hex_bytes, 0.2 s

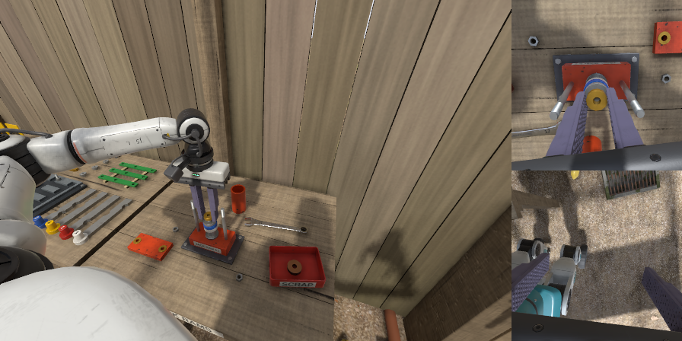R 354 185 -83, 0 100 0, 77 0 -64, 128. L -131 421 405, 0 100 0, -98 0 21, 27. Base. Camera 547, 0 56 83, 100 0 0

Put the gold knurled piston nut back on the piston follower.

8008008008008008000008008008007FD7FBD57FFF800800800
